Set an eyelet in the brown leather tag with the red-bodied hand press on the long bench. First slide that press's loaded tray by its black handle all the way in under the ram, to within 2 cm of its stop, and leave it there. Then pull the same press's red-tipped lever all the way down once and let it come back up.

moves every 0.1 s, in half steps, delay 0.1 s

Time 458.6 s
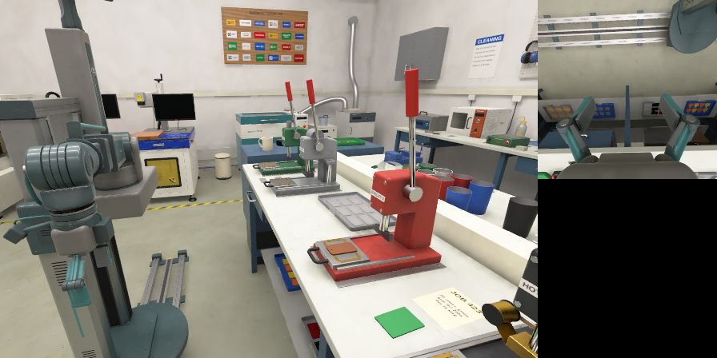C519 R417585350500600500477500597096e407531373

hold
R510500502
R524500509500500498500
R551500518500500496500
R579502527502500492500
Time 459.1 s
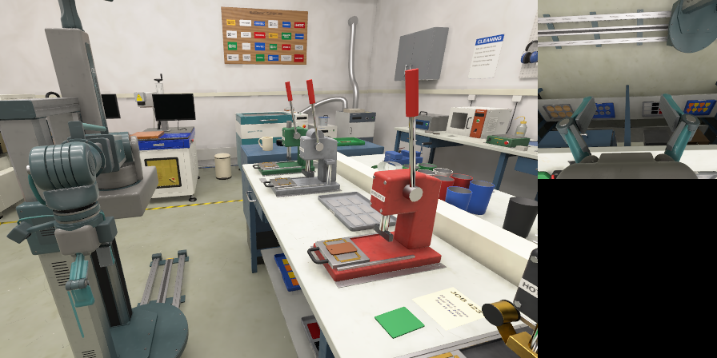C519 R419585351500600500477500597096e408531373

R605502536502500490500
R620502543502500488500
R628502547502500488500
R632502551503500486500
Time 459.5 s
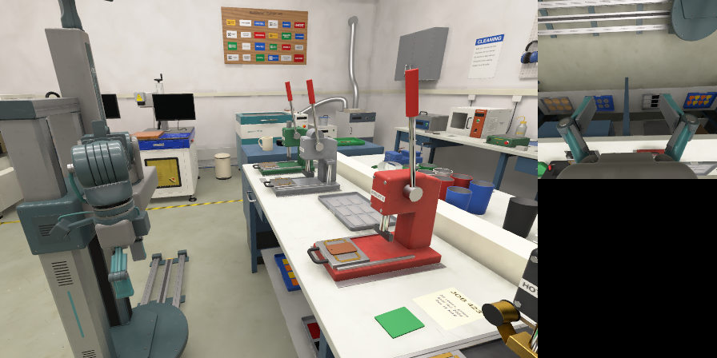C519 R436585357505600501477500597096e418532377

R632504551505500486500
R634506553505500486500
R632506553505500486500
R632506555503500486500
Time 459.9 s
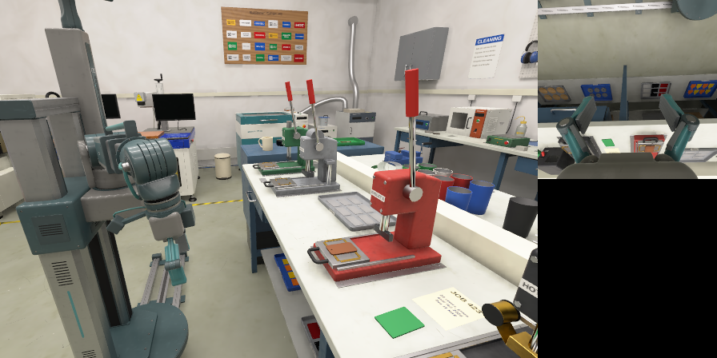C519 R459586366513599503477500597096e436533383

R632506555503500486500
R632508557503500486500
R632508559505500486500
R630510561505500486500
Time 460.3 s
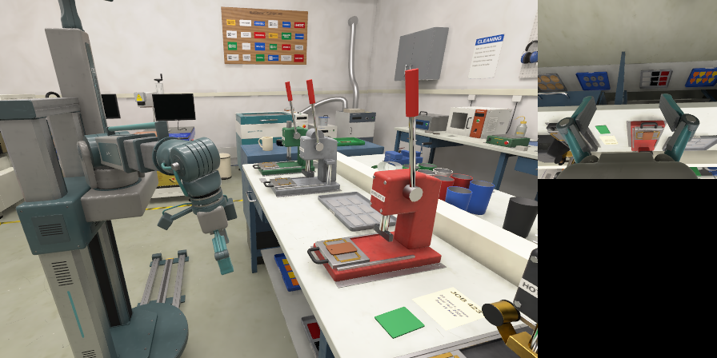C519 R480587375520598504477500597096e451534390

R630510561505500486500
R628512561503500486500
R628512563503500486500
R625514565503500486500
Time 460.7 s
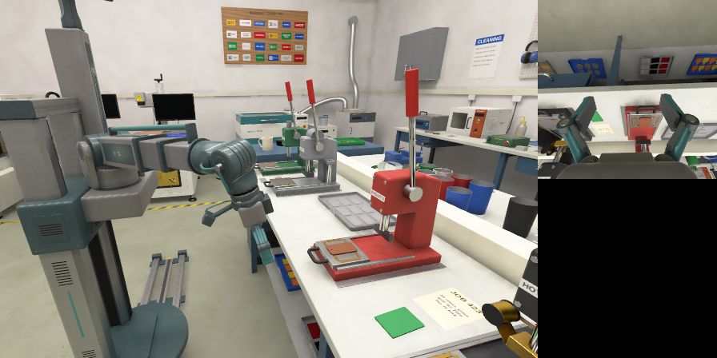C519 R498589383526596506477500597096e462536395

R623516569502500488500
R619518573502500488500
R605520570
R585522566502500494500
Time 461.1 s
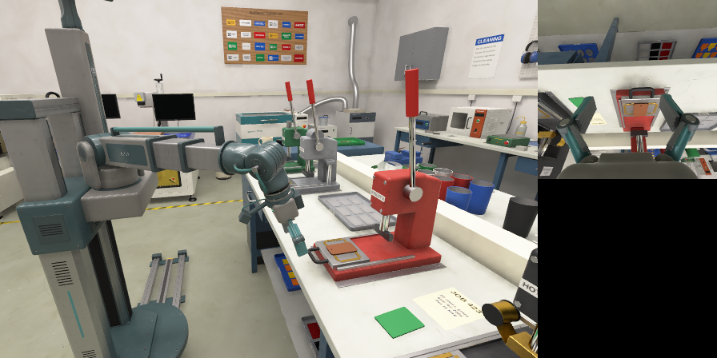C519 R518591394532595507477500597096e477539402

R560520552
R537516538
R517510523
R508506512
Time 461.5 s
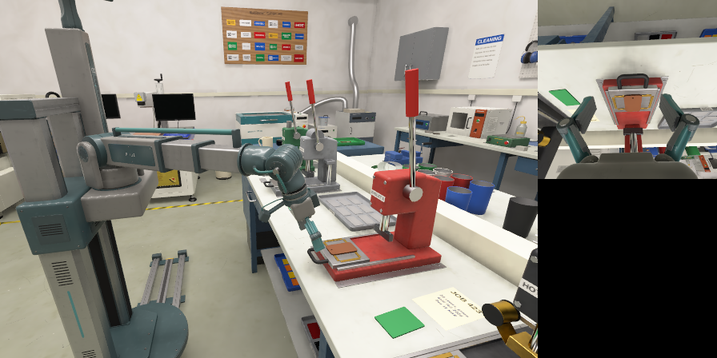C519 R527594402533594508478500597096e486542410

hold
hold
hold
R500502500500500500488
R506514504
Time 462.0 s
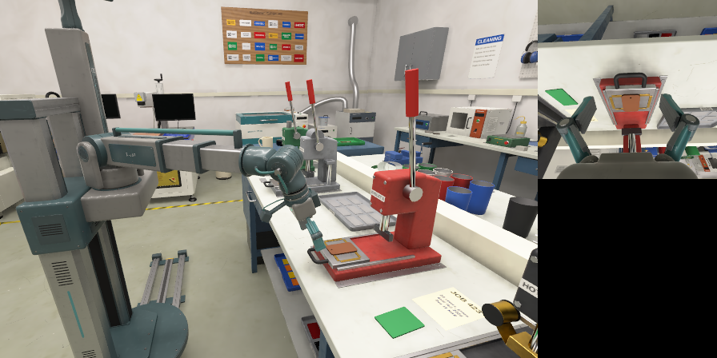C519 R528595403533594508477500597096e487542411

R512528508
R517546513
R521556513
R520556511
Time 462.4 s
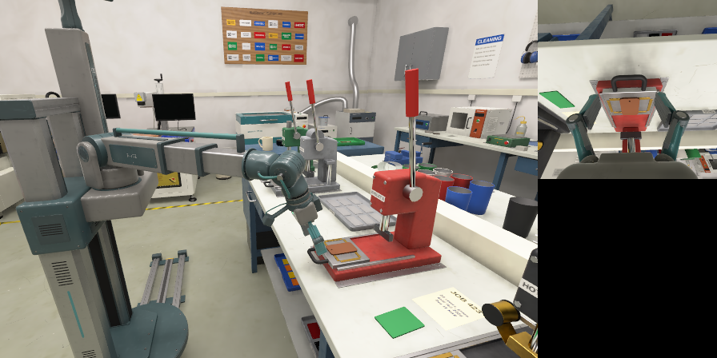C519 R530600405533594508477500597084e488545412

R518548507
R512536504
R508524504
hold
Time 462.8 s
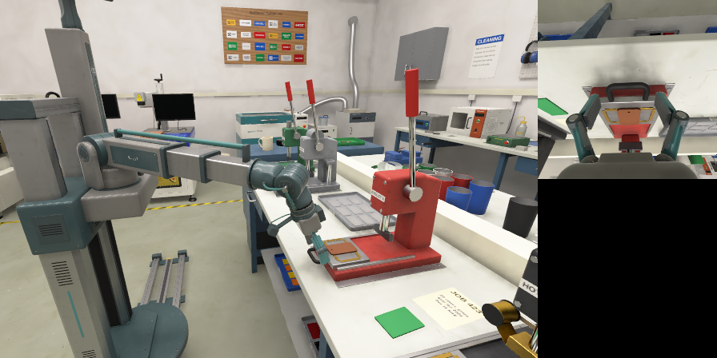C519 R532607406533594508477500597084e491552413

hold
R500502500
R500502500500500500474
hold
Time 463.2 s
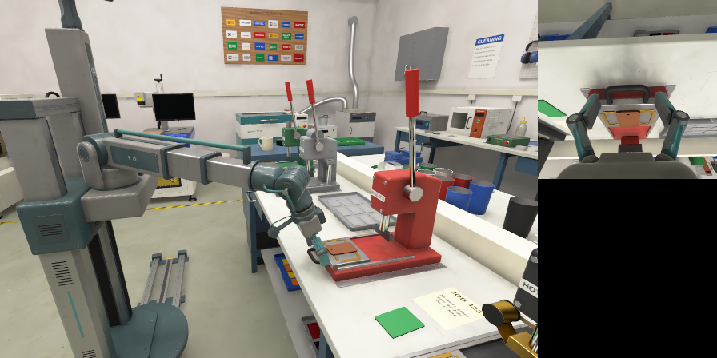C519 R533608406533594508477500597084e491554413

R500500500
hold
hold
hold
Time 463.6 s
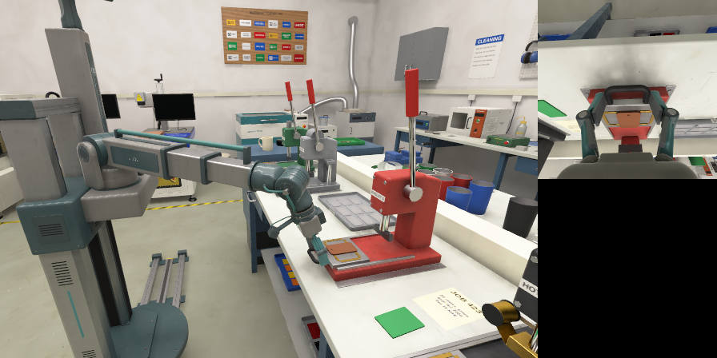C519 R533608406533594508477500597068e491554413

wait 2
R514500503
R530500507
R557500514
R581500519
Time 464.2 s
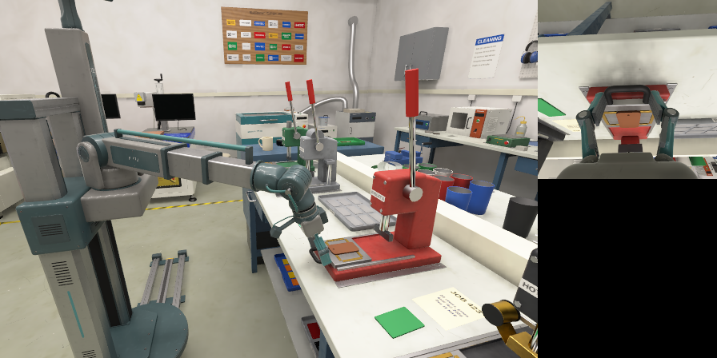C519 R535608407533594508477500597068e493554413

R595500522
R601500524
R599500524
R591500522
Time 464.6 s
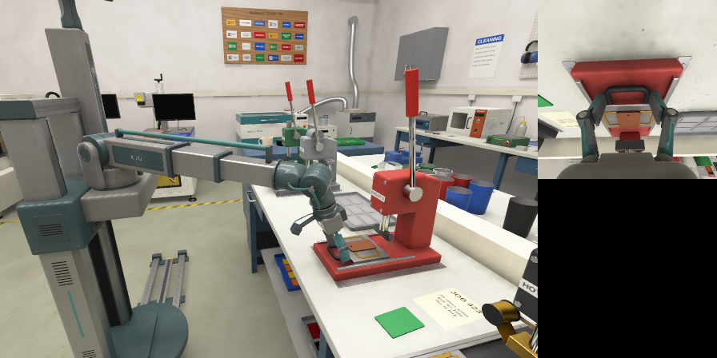C519 R549608410533594508477500597068e506554415

R577500519
R563500515
R544500510
R530500507
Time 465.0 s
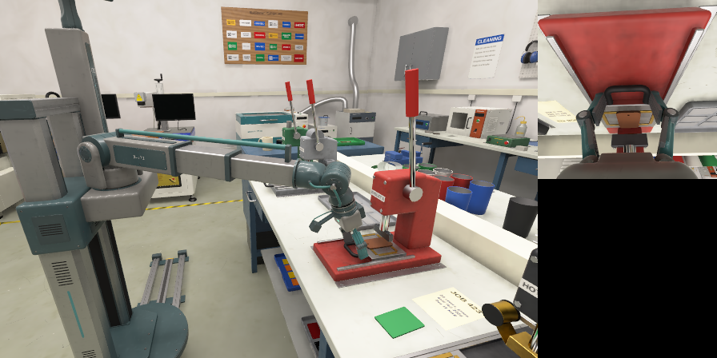C519 R561608413533594508477500597068e519554417

R516500505
hold
hold
hold
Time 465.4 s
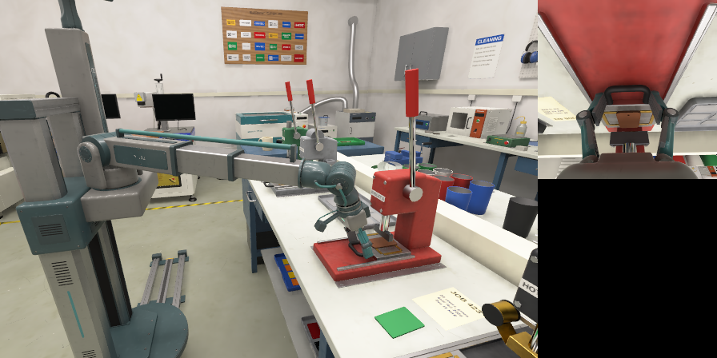C519 R564608414533594508477500597068e522554418

R500500500500500500511
hold
hold
R500500500
R498496500500500500503
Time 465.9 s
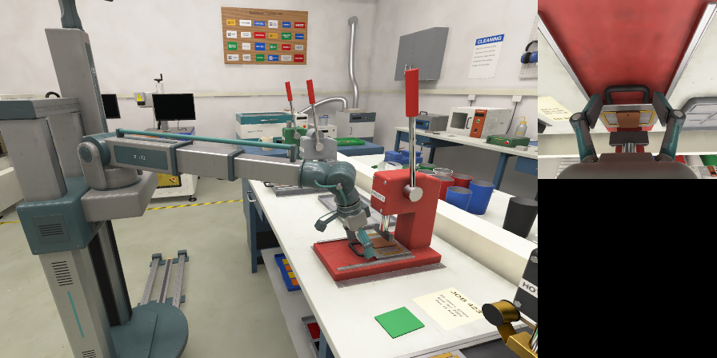C519 R564608414533594508477500597080e522554418

R494484498
R486464497500502500500
R476438495504510500500
R468414493506522502500
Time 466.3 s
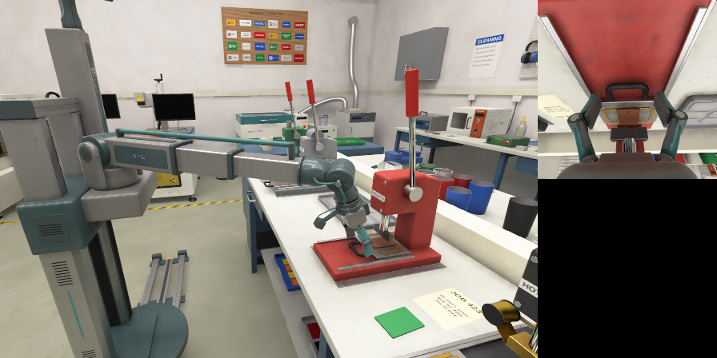C519 R563605413533594507478500598082e521552418

R464400493510534504500
R464392493510542506500
R468390495512546506500
R470388497512548506500
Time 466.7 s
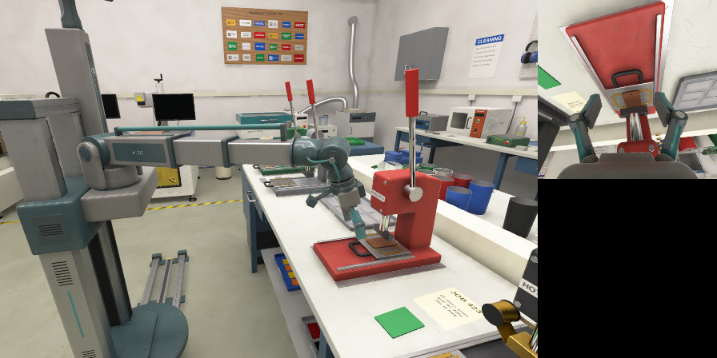C519 R558589412532594506496495600082e517539418

R474386499512548506500
R476386499514548507500
R482384501514548507500
R486384503514548507500
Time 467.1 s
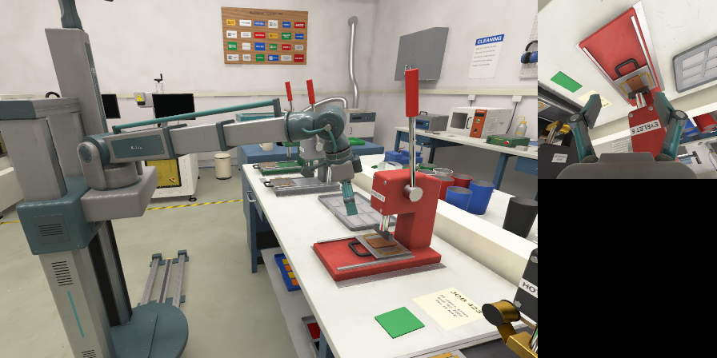C519 R553571412530595504523488597082e513523419

R492384506512548506500
R496384508512548508500
R500384508512548508500
R502384508514548507500
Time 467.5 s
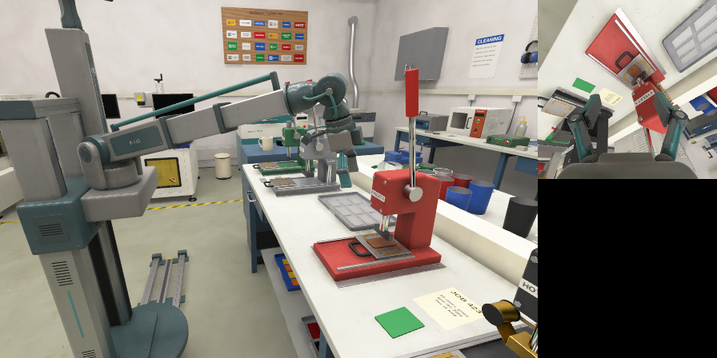C519 R552553413528596503548484586082e513506420

R506384510514548507500
R508384510514548507500
R510384512512548506500
R514384511512548506500
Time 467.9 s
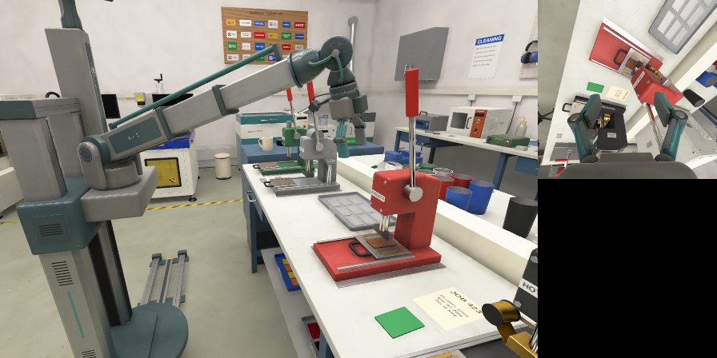C519 R553534414525597503569480569082e516490421

R517386513512548506500
R523388513512546506500
R535392513514546507500
R549400514514546507500
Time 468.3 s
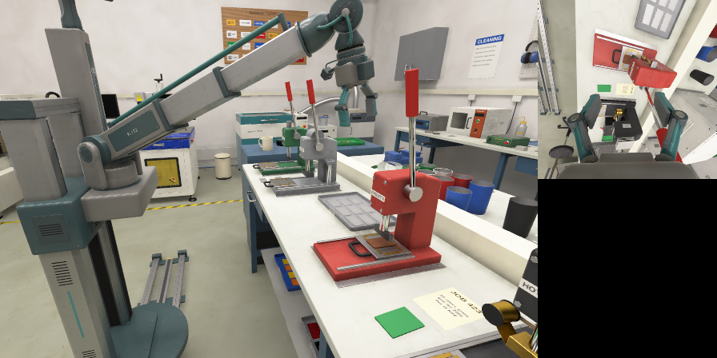C519 R556514417522598503587479544082e523469422

R574414509512542506500
R592434502510536506500
R597458476
R590476450502512502478
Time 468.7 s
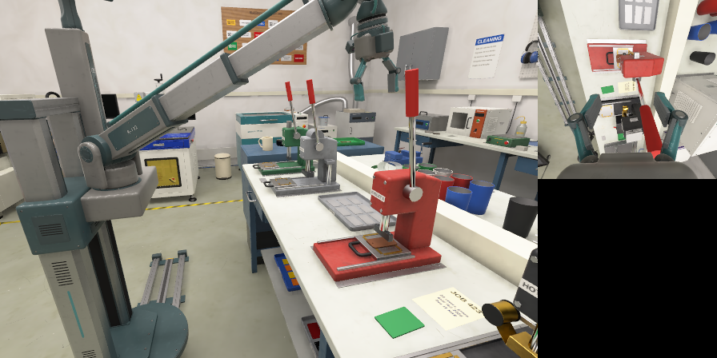C519 R567503418520598505595480526082e532459422

R567490433
R545496432
R524500445
R514500463
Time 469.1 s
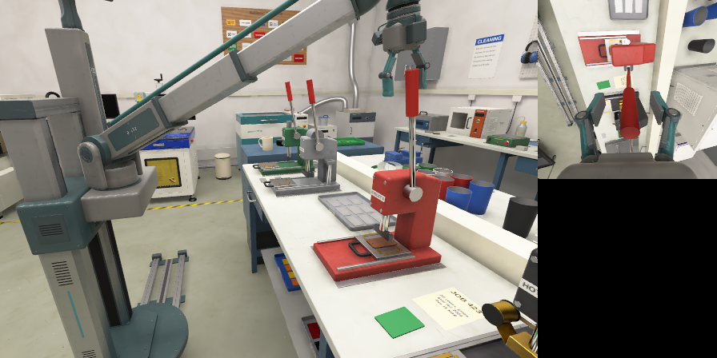C519 R578501408519598504596480522065e545455414

hold
R502500490
hold
R500500498500500500460
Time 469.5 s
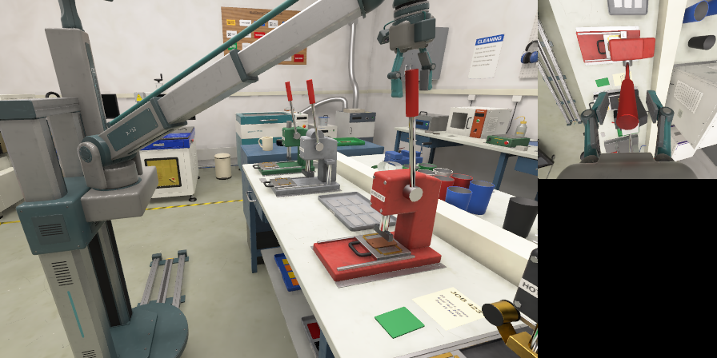C519 R579501404519598504595480522060e547455410

R500500500500500500460
R500500500500500500460
hold
R500500500500500500460
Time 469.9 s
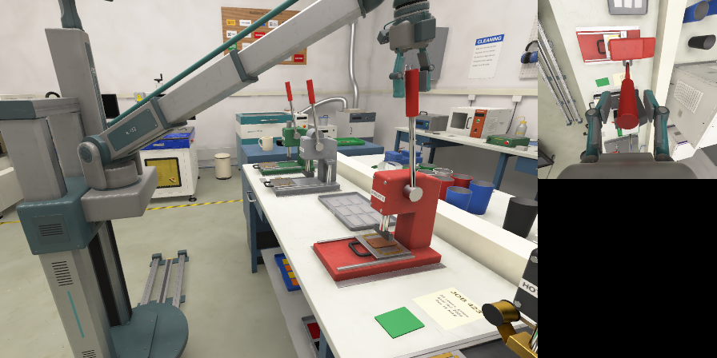C519 R579501404519598504595480522046e547455410

R500500500500500500460
hold
hold
hold
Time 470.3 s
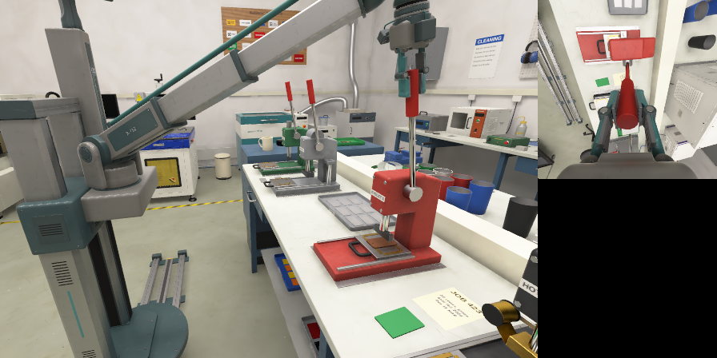C519 R579501404519598504595480522025e547455410

hold
R486504495502500492500
R468508493505500486500
R443518486507500472500
R421528481510500462500
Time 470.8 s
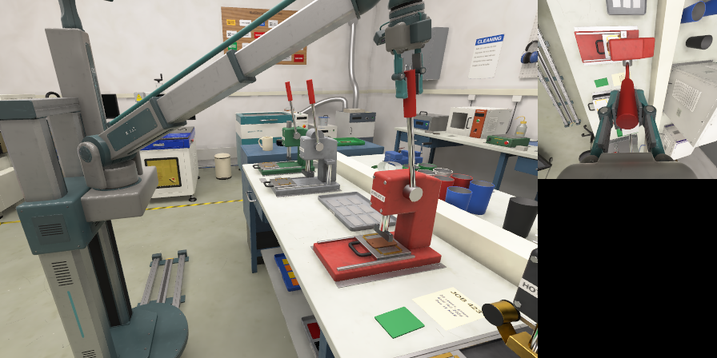C519 R576501404523597505594476522025e544456409

R405540478510500456500
R397550476512500452500
R399558476512500452500
R401566476512500452500
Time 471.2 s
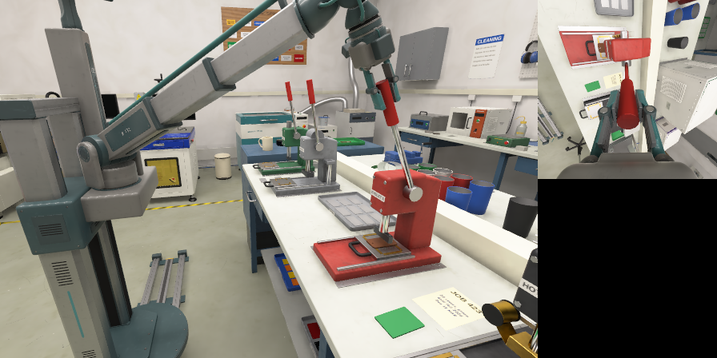C519 R560508400550586512583448520025e511470403

R407574478510502452500
R411580478510502450500
R417588481510502450500
R423594481512500452500
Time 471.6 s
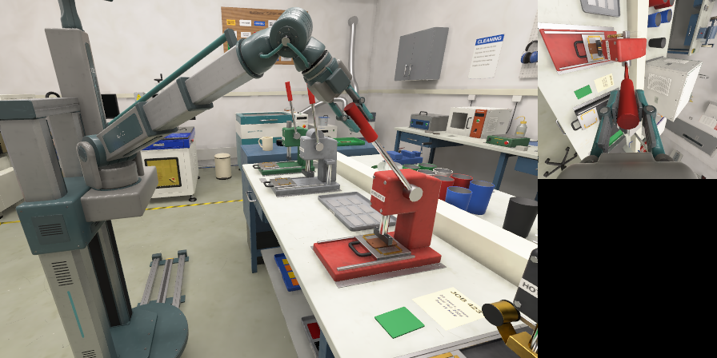C519 R547518397570570516568428516025e491485400

R433594483512500454500
R443592486510500458500
R454584490510502462500
R464576493507502468500
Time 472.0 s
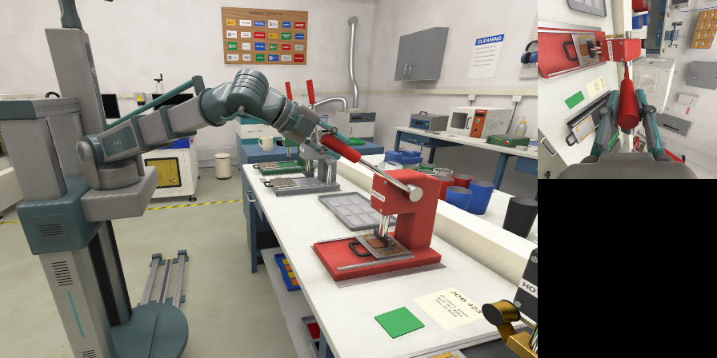C519 R536534394587545521544411511025e467514397

R472562493507502474500
R480550495505500482500
R486536495502500488500
R492526498502500494500
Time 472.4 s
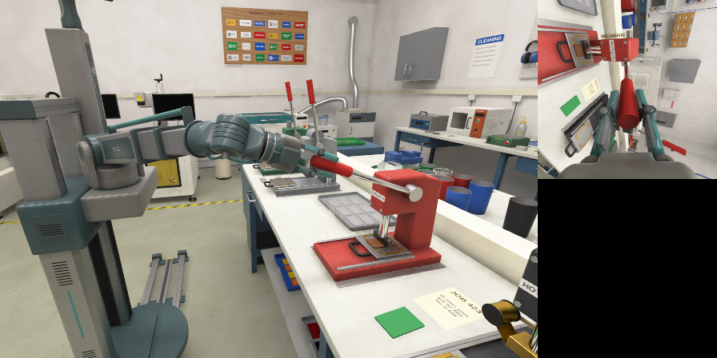C519 R532541393592533521532406508025e461526397

hold
hold
hold
hold
R498504500500500504500
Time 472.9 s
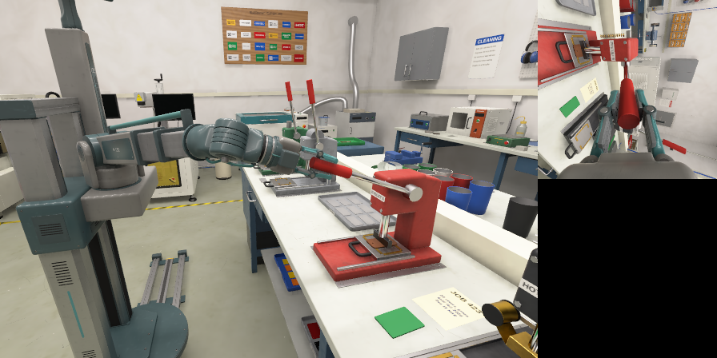C519 R532542393592532521531405507025e461528396

R506488502498500512500
R518462505495500524500
R530436507493500536500
R544416510490500546500
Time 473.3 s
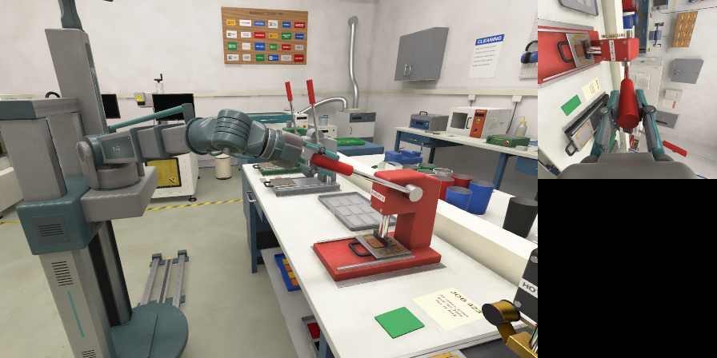C519 R533539394590538521537407508025e462524397

R554408512488500548500
R562410513488500546500
R567414515488500546500
R573420517488500546500
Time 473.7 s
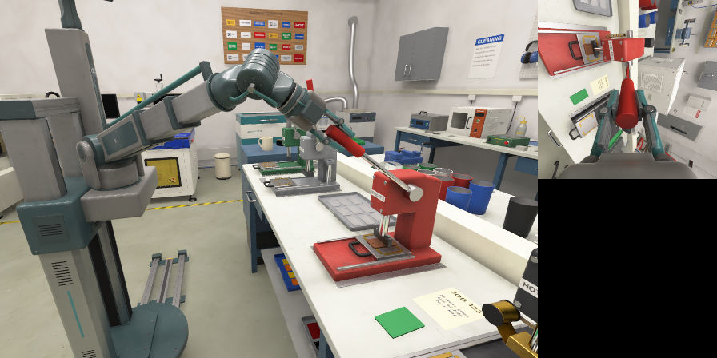C519 R541525395577561518560421514025e476501398

R577424517490500546500
R583430519490500546500
R587434520490500546500
R591440522490500546500
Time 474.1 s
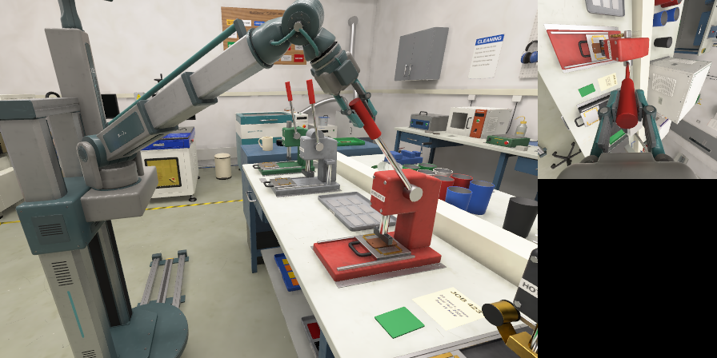C519 R553513398559580514578439518025e496480401

R595446522488500546500
R595454522490500544500
R591462522490500542500
R581472519491500536500
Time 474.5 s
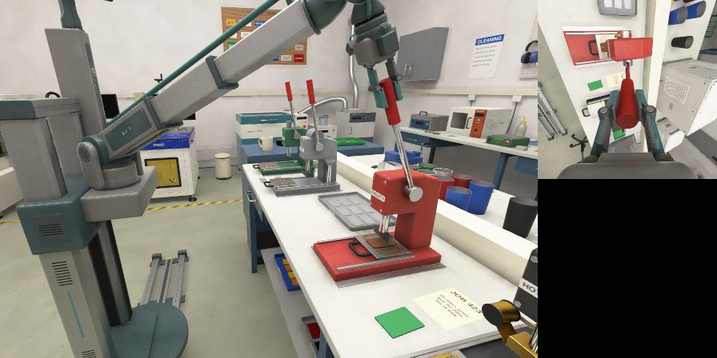C519 R567504401537592509590462521025e522464405

R567480517493500530500
R550488512495500520500
R532494507497500514500
R518498505
